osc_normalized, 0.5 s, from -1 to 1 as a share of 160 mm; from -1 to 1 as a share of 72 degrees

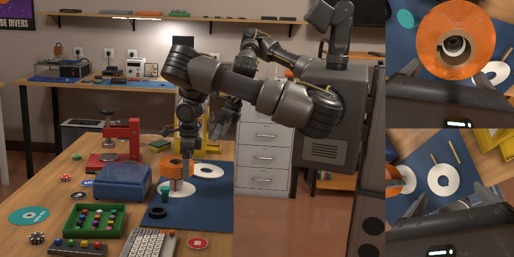R 459 -148 152, 33 9 -94, 1 -100 -9, 110. L 495 82 89, 0 0 -100, 29 -96 0, 105. Camera -10 1337 643, 35 -89 -29, -93 -37 3

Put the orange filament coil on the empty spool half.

[0.002, 0.000, 0.000, 0.000, 0.000, 0.000, -1.00, -0.001, 0.002, -0.130, -0.003, -0.006, -0.007, -0.73]
